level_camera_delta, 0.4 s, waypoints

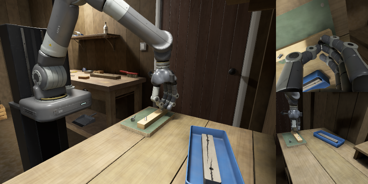R 125 238 683, 9 100 5, 85 -10 52, 0, tips 0 -14 175, 30 7 177, 0 9 178, -30 3 176. Camera 310, 0 25 97, 100 -1 0

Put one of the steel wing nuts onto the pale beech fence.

R500502500500500500503t500497500i500502500m500503500r500502500
